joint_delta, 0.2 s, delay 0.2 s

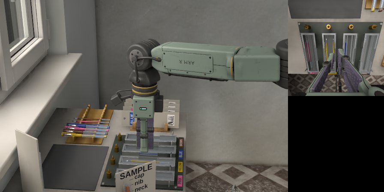R joints -89 90 96 105 93 85 -28, 622 298 51, 0 2 -100, 21 -98 -2, 10. Torso joints 577. Base. Camera 314 1297 633, 27 -88 -39, -96 -30 0

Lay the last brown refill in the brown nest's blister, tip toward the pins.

R657514505443533533398500 T501
